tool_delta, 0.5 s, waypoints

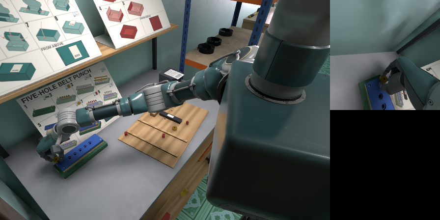R -422 669 452, 0 100 0, -100 0 -7, 12, tips 15 27 125, 15 65 125, 6 43 74, -10 40 66, -22 39 59. Base. Camera 736, 2 66 75, 100 -3 0

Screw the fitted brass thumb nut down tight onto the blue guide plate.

R500500500500499510488t503533487i506467485m500500497r500500497l501500497 B500500500
